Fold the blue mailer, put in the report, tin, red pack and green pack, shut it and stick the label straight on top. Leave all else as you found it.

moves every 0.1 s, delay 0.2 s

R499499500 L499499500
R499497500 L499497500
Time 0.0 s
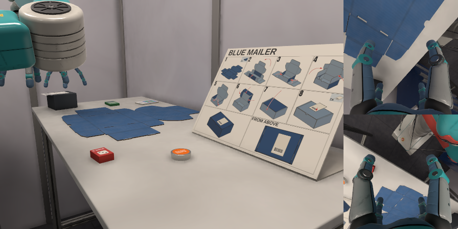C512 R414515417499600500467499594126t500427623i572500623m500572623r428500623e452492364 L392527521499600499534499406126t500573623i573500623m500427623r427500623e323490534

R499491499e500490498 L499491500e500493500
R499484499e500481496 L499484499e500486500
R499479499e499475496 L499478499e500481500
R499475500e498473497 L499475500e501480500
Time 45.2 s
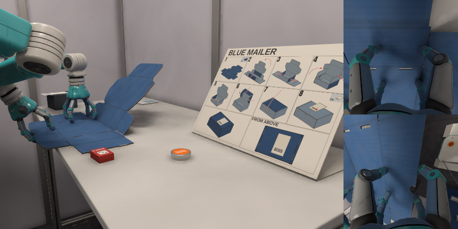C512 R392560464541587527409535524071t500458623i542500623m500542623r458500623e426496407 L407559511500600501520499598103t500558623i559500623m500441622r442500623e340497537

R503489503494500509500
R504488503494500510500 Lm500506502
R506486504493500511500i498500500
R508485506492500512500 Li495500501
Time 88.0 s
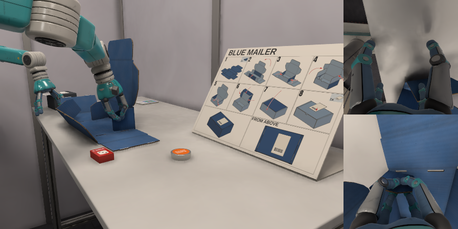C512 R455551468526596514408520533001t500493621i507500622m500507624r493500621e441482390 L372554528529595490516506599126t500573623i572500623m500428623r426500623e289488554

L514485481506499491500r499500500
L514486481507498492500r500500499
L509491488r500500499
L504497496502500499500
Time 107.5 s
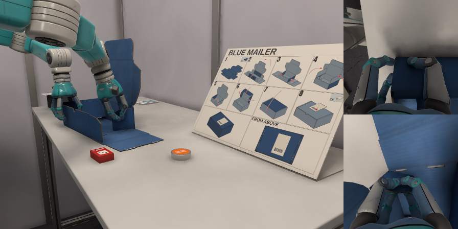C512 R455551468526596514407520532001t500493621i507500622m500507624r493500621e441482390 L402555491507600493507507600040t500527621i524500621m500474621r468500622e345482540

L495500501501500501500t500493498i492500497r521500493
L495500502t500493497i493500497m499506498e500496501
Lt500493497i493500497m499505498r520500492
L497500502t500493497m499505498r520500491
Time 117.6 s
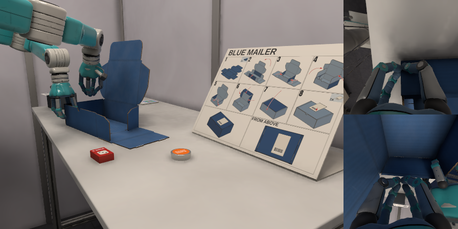C512 R421535507482592534402481498008t500491623i509500623m500512625r491500624e423480417 L400555492505600494507505600003t500511619i506500618m500494617r487500621e345481541

R508489479498502500500m500500499 Lt500486492m500513491r522505485
R515484465496504500500t500496500i504500500m500504500r496500500 Lt500487492r522505485
R518487459494508500500i504500500m500504500 Lr522505486
R519494459492512500500t500496500i505500500m500505500r495500500 Lr522505486
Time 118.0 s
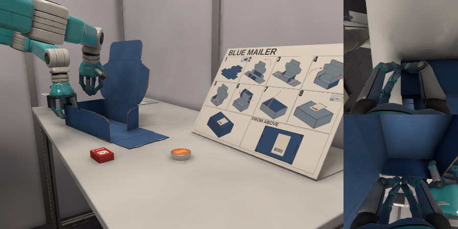C512 R423533503482593533402481500006t500490623i510500623m500509623r491500624e427479413 L400555492505600494507505600004t500511619i506500618m500494617r487500621e345481541

R519497459490513501500t500495500i506500500m500506500r494500500 Lr522505486
R520499459489514501500 L499499500i483500487r522505485
R522500460491515501500t500494500i507500500m500507500r493500500 L499499502500501500500r522505485
R522501462493514501500i505500500m500505500 L499499505500502500500r522505486
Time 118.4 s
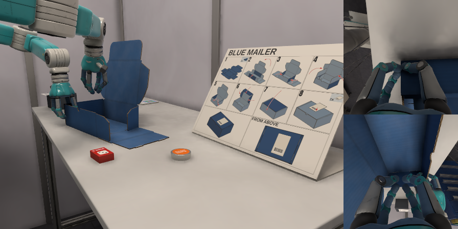C512 R432530483487596524404482520018t500484623i515500623m500515623r485500623e439476397 L400555492505600495507505600004t500511619i506500618m500494617r487500621e345481541

R520502468495511501500t500495500i505500500m500505500r494500500 L499499506500502500500r522505486
R517503475497509501500t500496500i505500500m500505500r495500500 L498499506500503500500i482500486m500514490r523505485
R515503478498509501500t500496500 L498499506500503500500i483500486r522505485
R517503475498510501500t500495500i505500500m500505500r495500500 L498499508500503500500r522505485
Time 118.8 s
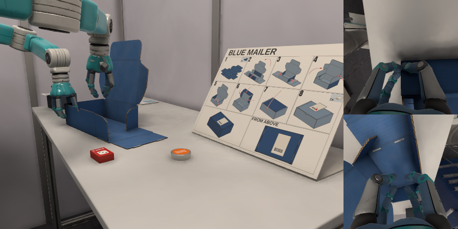C512 R441531470490598517409484538028t500479623i521500623m500521623r479500623e444476388 L400555494505600494509505599004t500511619i506500618m500494617r487500621e344480542

R523503468497512501500m500504500 L498499512500505500500i482500485r523505485
R527504462497514501500t500495500i505500500m500505500r495500500 L498499515501506500500i483500486m500513491r522505486
R529506460497515501500t500496500i504500500m500504500r496500500 L498499516501507500500t500487493r522505486
R529506459497516502500t500495500i505500500m500505500r495500500 L498499516500507500500t500487492i482500485m500514490r523505485
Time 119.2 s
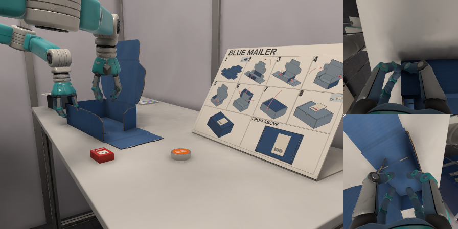C512 R449533458491598515416484552039t500474623i526500623m500526623r474500623e446476378 L399555498504600494515505599004t500511619i506500618m500494617r487500621e342480543

R529505459497516502500t500496500i505500500m500505500r495500500 L498499515500506500500m500513491r522505486
R525504464497514501500 L498499512500505500500r522505486
R514502480498508500500i502500500m500502500r498500500 L499499509500504500500t500488493r522505486
R504500494 L499499505t500487492i481500484m500514490r523505485
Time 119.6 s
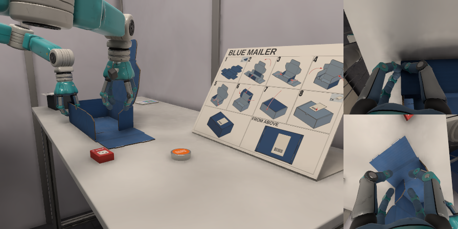C512 R462536440492599513431485571050t500468623i531500623m500531623r469500623e448476364 L399555505504600494525505597004t500511620i506500618m500494617r487500621e339478545

L499499502t500488493i482501485m500513491r522505486
Lr522505486
Lt500487492i481501484m500514490r523505485
Li485500489m500513491r522505486
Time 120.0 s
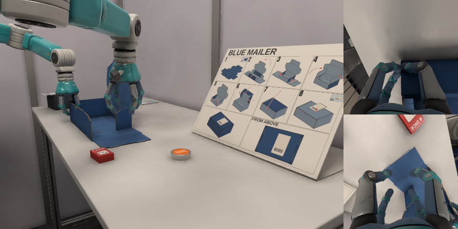C512 R466537435493599512437486576053t500467623i533500623m500533623r467500623e448476360 L398555507504600494528505596004t500511620i506500617m500494617r487500621e337478546

Lt500488493r522505486
Lr522505486
Lr522505486
L499499499r522505486
Lr522505486
Lr522505486
Lr522505486
Lr522505486
Rt500497501i505500501m500503501r495500501 Lr522505486
Rt500486503i522500502m500514503r478500502 Lr522505486
Rt500475503i545500496m500528503r455500496 Lr522505486
Rt500467499i552500487m500533499r448500487 Lr522505486
Ri540500484m500526496r460500484 Lr522505486
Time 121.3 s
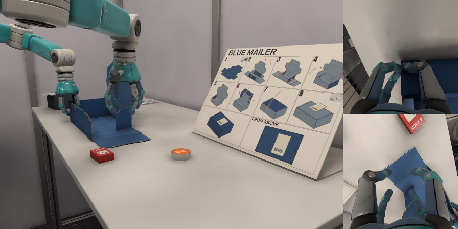C512 R466537435493599512436486576070t500458626i546500626m500541626r454500626e448476360 L398555507504600494528505596004t500511620i506500618m500494617r487500621e337478546

Rt500486496i518500490 Lr522505486
Ri508500494m500506498r491500493
Rt500497499i505500496 Lt500487492i486500489
Rt500499500i504500497m500501500r498500498 Lm500512490
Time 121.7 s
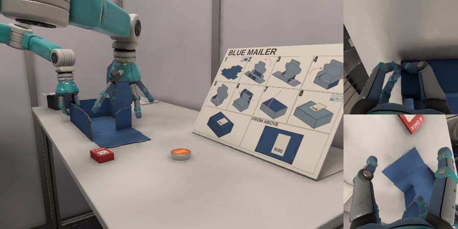C512 R466537435493599512437486576126t500430624i591500613m500570624r408500612e448476360 L398555507504600494528505596004t500511620i506500618m500494617r487500621e337478546

Rt500502500i503500498m500498500 Lt500489493i487500490m500511491r520500487
R499501499500501500500t500513500m500489500 Lt500495497i494500496m500505496r510500495
R499505499501503501500m500488500 Lt500501500i501500500m500499500r500500501
R499507499501504501500t500511500m500489500 Lt500502500i501500500r498500500
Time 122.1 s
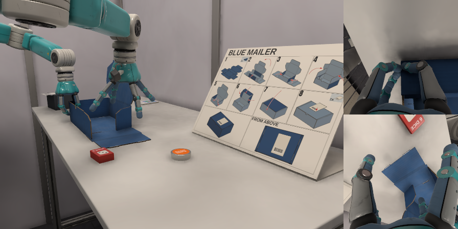C512 R466537435493599512437486576126t500429623i597500608m500571623r406500610e448476360 L398555507504600494528505596004t500511620i506500617m500494617r487500621e337478546

R499507498500504501500t500507500m500489500 L499498500t500500499r500500499
R499507498500504501500t500505500m500489500 L499484500t500501500i501500500m500499500r499500499
R499508499501504501500t500505500m500489500 L499464500
R499508499501503501500t500505500m500489499 L499451499t500513502i514500503m500487503r488500501
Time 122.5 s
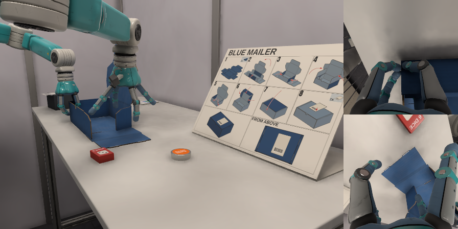C512 R466540435492599513441485579101t500443623i597500608m500557623r406500610e448478360 L398555507504600494528505596008t500514620i508500618m500492617r485500621e337478546

R499508498t500507500m500488496 L499450499t500519503i517500504m500484505r484500502
R499509498500502500500t500508500m500488492 L513463496501500501500t500514502i516500503m500485504r485500501
R500510499t500508499m500487489 L532481492503499502500i511500502m500489503r493500501
R501510499500502501500t500508497m500489492 L543492488504498503500t500506500i512500501m500488501r493500500
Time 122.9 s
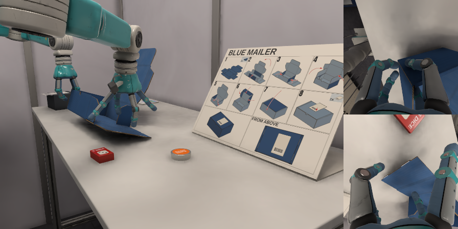C512 R466544434491599514444484582077t500451623i597500608m500541621r406500610e448481359 L399535507504600494528504596035t500528623i521500621m500480621r473500623e338467547

R500509498501503501500t500508494m500496495 L544495488504498502500t500506500i509500501m500490501r496500500
R499508498t500510492m500497499 L537500490503498502500t500509500i512500501m500488500r492500500
R499508498500502500500t500512491m500497500 L528507492503498501500t500509500i512500500m500488500r490500500
R500510498t500510496m500495498 L517521495i509500500
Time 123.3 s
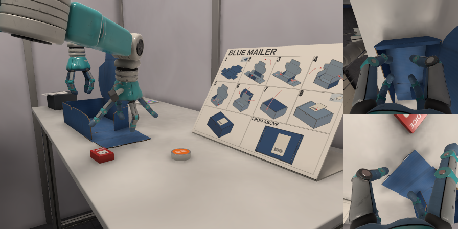C512 R466549434491598515447483583056t500460620i597500608m500529612r406500610e447483359 L415532503500600499526501597053t500535623i532500623m500468623r466500623e351467538

R500510499t500496503m500499500 L507535498
R500510499t500497501 L500544500
R500510499t500501497m500501501 L498545500
R500511499t500505495 L499536500
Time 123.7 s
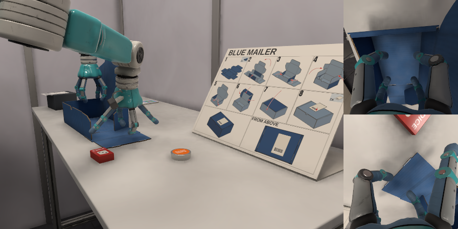C512 R466554433491599515449483584045t500468616i597500608m500526611r405500610e446486359 L423544501499600501524499597073t500544623i543500623m500457623r457500623e359475529

R499512499t500504497 L499524500
R499512499t500500499m500496498 L500515500
R499511500t500499501m500499500r498500498 L499511499
R499508500t500502500 L499507499
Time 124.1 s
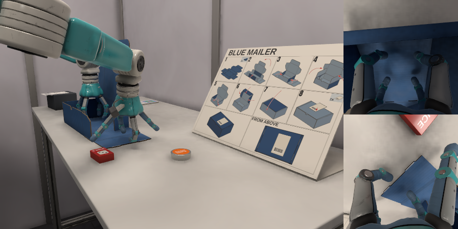C512 R466559433491598515449483584042t500472611i597500608m500527611r405500610e446488360 L423557501499600501524499597074t500544623i543500623m500457623r456500623e359481526

R499506500m500502501 L499508500m500499501
R500504501m500501500 Li501500501
R500504501 Lr499500501
Lm500499502
